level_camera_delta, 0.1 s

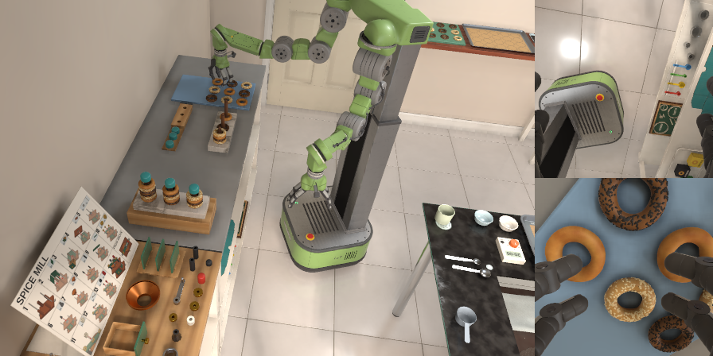R -149 1258 1989, 1 100 -1, 65 -1 -76, 62, tips 19 -39 140, 18 39 140, -18 39 140, -18 -39 140. L 247 1248 1166, 0 100 0, -100 0 -2, 126, tips 18 74 147, 18 -74 147, -18 -74 147, -18 74 147. Base. Camera 1311, 5 70 72, 100 -7 0

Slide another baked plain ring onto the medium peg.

R482511536501502502499t500500500i500500500m500500500r500500500 L500500500 B500500500
